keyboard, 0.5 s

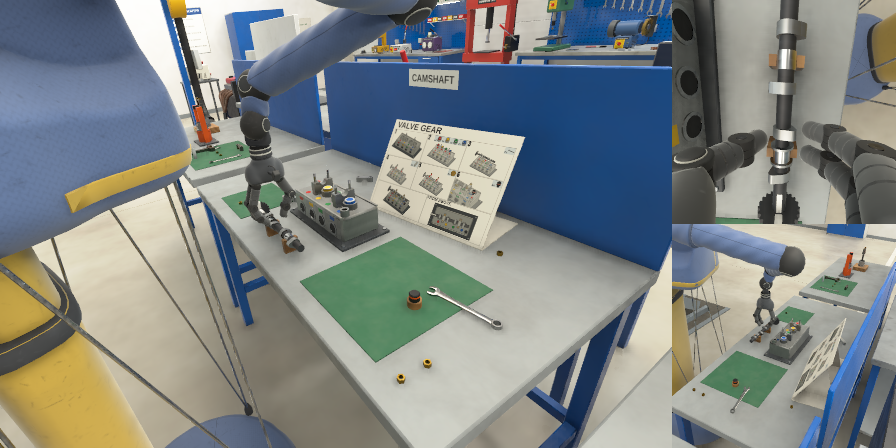R -230 459 947, 1 100 0, -85 1 -52, 37, tips 0 -31 176, 15 29 178, -15 30 178. Camera 539, -5 47 88, 100 10 0

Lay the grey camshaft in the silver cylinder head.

> d1 f27 x13 thumb 0 7 0 index 0 -7 0 middle 0 -7 0
